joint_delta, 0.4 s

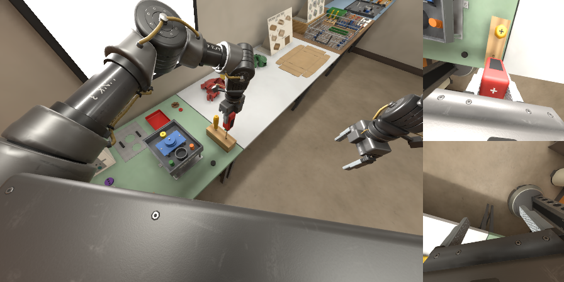R joints 115 64 -122 118 -77 5 -125, 419 -440 1127, 0 0 -100, -100 6 0, 110. L joints 100 -10 -123 68 -62 21 41, 568 -11 1073, 0 1 -100, 78 -63 0, 42. Torso joints 915. Base. Camera 118 10 1595, 51 8 -86, 15 -99 0

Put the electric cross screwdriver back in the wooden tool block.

R500500500501500500501500 L481497493490508488497490 B500500500
